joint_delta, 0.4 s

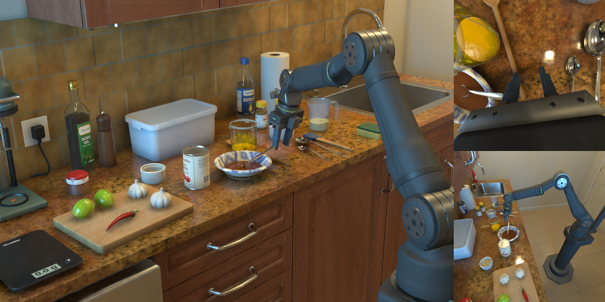R joints 20 47 61 5 58 -20, 690 -229 49, 24 -1 -97, -3 -100 0, 40. Camera -546 1115 725, 69 -62 -36, -68 -74 -3

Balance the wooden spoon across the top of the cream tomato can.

R473490552518398518500
